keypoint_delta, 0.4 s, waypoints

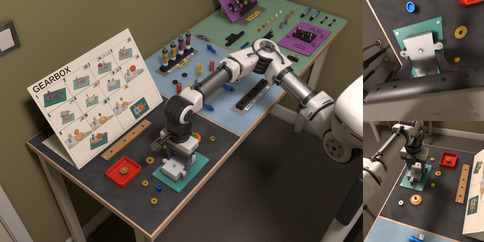R -8 912 740, 0 100 0, -79 0 62, 55. Camera 952, 0 70 71, 100 0 0

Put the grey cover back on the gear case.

R500500500510500492490500508
